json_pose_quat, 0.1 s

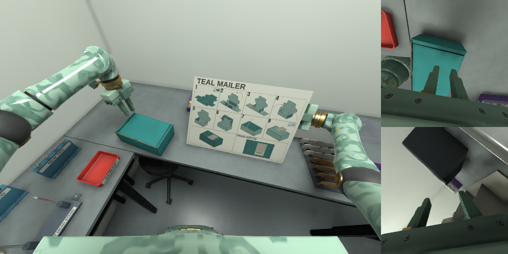R 591 -426 100, 59 77 -25, -55 16 -82, 59. L 560 268 135, -5 -12 -99, 93 -37 0, 24. Base. Head 0 50. Camera 136 -1 530, 64 0 -77, 0 -100 0
{"right": {"position": [0.591, -0.426, 0.100], "rotation": [0.613, -0.648, 0.451, -0.028], "gripper": 0.059}, "left": {"position": [0.560, 0.268, 0.135], "rotation": [0.036, 0.827, 0.559, -0.056], "gripper": 0.024}, "base": [0.000, 0.000, 0.000], "head": [0.000, 0.871]}

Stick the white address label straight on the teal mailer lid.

{"right": {"position": [0.607, -0.405, 0.095]}, "left": {"position": [0.560, 0.269, 0.135]}}
